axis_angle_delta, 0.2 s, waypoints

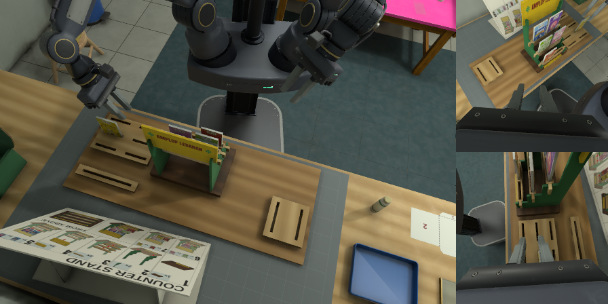R 410 -372 154, 13 46 -88, 97 -26 0, 24. L 410 71 274, 30 -47 -83, -84 -54 0, 31. Base. Camera 914 -93 874, -48 2 -88, -4 100 5

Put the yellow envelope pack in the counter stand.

right position: 0.0 -4.7 -1.2; rotation: -0.91 0.32 -0.27 0.2
left position: 0.0 0.0 0.0
base: 0.0 0.0 0.0
